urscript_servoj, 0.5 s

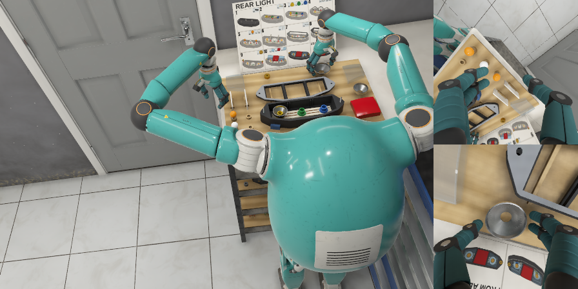R joints 102 32 -89 49 103 -81 -77, 617 -113 921, -1 0 -100, -40 92 1, 80, tips 0 -49 146, 12 48 146, -12 48 146. L joints 81 93 -54 116 -74 96 91, 390 340 1043, -2 0 -100, 69 72 -1, 58, tips 0 38 146, 12 -37 147, -12 -36 147. Torso joints 467. Base. Camera -637 251 2099, 61 7 -79, -5 -99 -12
servoj([1.7833, 0.5582, -1.5493, 0.8511, 1.8036, -1.4192, -1.3457]) # right
rq_move(94) # right
set_thumb([0.000, -0.049, 0.146]) # right
set_index([0.012, 0.048, 0.146]) # right
set_middle([-0.012, 0.048, 0.146]) # right
servoj([1.4219, 1.6172, -0.9424, 2.0205, -1.2981, 1.6718, 1.5925]) # left
rq_move(137) # left
set_thumb([0.000, 0.038, 0.146]) # left
set_index([0.012, -0.037, 0.147]) # left
set_middle([-0.012, -0.036, 0.147]) # left
set_torso([0.467])
set_base([0.000, 0.000, 0.0000])

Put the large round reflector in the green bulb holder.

servoj([1.7815, 0.5586, -1.5491, 0.8538, 1.8015, -1.4164, -1.3442]) # right
rq_move(116) # right
set_thumb([0.000, -0.043, 0.146]) # right
set_index([0.012, 0.043, 0.146]) # right
set_middle([-0.012, 0.043, 0.146]) # right
set_index([0.012, -0.037, 0.146]) # left
set_middle([-0.012, -0.037, 0.147]) # left
